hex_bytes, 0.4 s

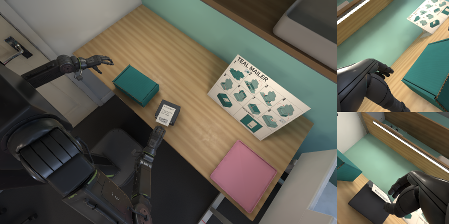R -49 842 203, 30 65 69, 26 -76 60, 18, tips 13 25 104, 17 55 105, 4 55 105, -11 57 102, -23 58 92. L -357 781 557, 36 91 19, -80 41 -43, 79, tips 13 6 104, 18 -85 106, 4 -85 105, -11 -86 102, -23 -85 87. Base. Camera 1736, 1 94 34, 100 -1 0

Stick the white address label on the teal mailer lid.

7FF7EB8177EC809802BD4800800800800800800800800800800800800800800800800800800800800800069800800800800800800800800800800800800800800800800800800
